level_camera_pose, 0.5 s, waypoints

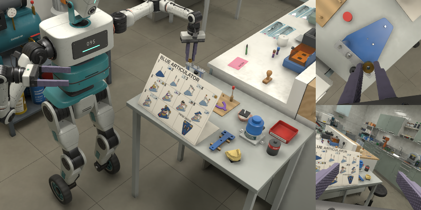R -325 971 1321, 99 7 11, 12 -23 -97, 128. L 245 1232 1894, 0 100 0, -99 0 -16, 25. Base. Camera 2218, 3 64 77, 100 -5 0
R419743580599507511512477403128 L561808724500600500401500484025 B500500500

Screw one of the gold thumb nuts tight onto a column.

L560811732500600501406500466000
